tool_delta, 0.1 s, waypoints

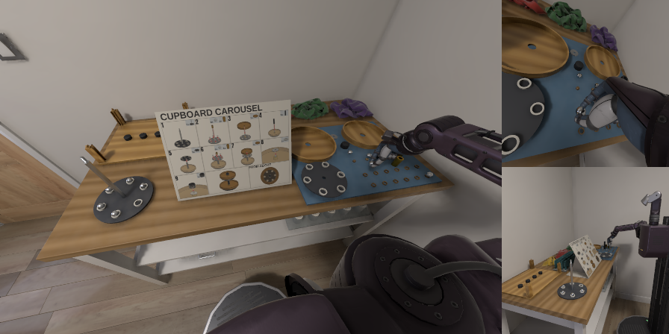R 417 419 389, -19 98 -8, 39 15 91, 7, tips 12 26 104, 13 52 106, 6 37 53, -8 35 48, -18 33 44. Base. Head -26 49. Camera 528, 0 75 66, 100 0 0

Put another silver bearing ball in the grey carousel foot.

R555471506505501483493t501511497i501490497m500500501r500500500l500500500 B500500500 E502499
